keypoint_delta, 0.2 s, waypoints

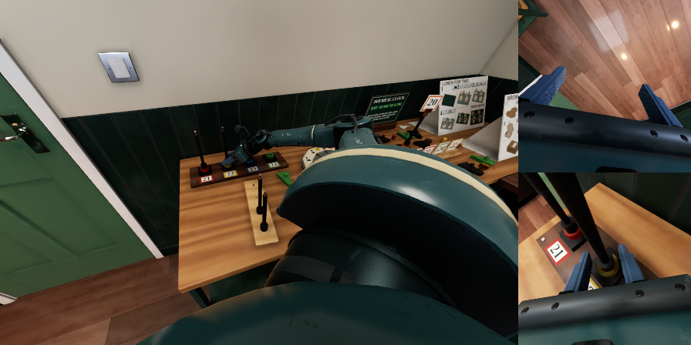R -141 447 619, -79 58 21, 25 0 97, 40. L -473 281 -277, -1 100 0, -50 0 -86, 110. Base. Head -53 40. Camera 501, 0 64 77, 100 0 0

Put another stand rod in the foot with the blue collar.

R500500500499500496501500504
